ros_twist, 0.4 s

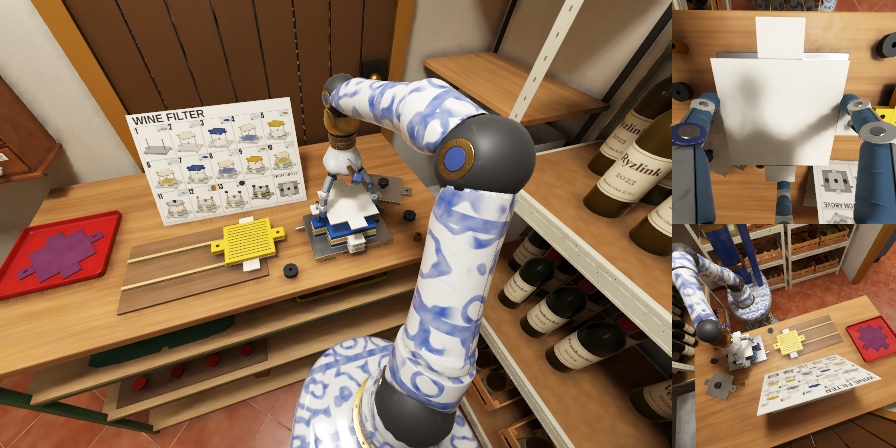R 515 -31 121, -5 -2 -100, 46 89 -4, 142, tips 0 -83 146, 67 36 147, -69 39 146. Base. Camera 16 130 593, 65 -18 -74, -27 -96 0

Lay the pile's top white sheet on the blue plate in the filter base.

twist: {linear: {x: 0.001, y: 0.000, z: -0.086}, angular: {x: 0.03, y: -0.01, z: 0.00}}
gripper: {position: 0.128}
thumb: {thumb_x: 0.000, thumb_y: 0.000, thumb_z: 0.000}
index: {index_x: 0.000, index_y: 0.000, index_z: 0.000}
middle: {middle_x: 0.000, middle_y: 0.000, middle_z: 0.000}
cmd_vel: {linear: {x: 0.000, y: 0.000}, angular: {z: 0.000}}
